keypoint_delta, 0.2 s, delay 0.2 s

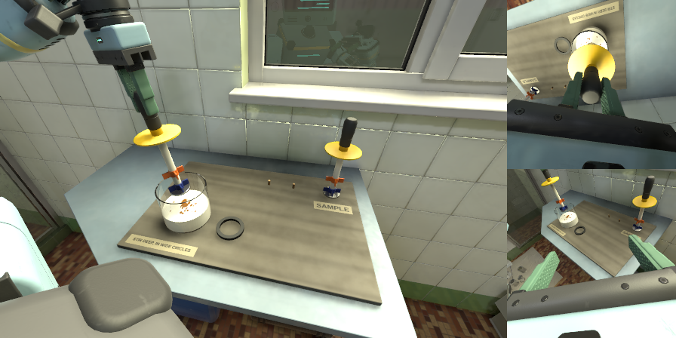R 230 143 90, -53 39 75, 80 -5 60, 110. L -196 128 381, 11 99 2, -78 8 62, 28. Base. Camera 432, 0 58 82, 100 0 0

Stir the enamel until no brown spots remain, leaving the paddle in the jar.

R500500500 L531561504483499487474505507 B500500500
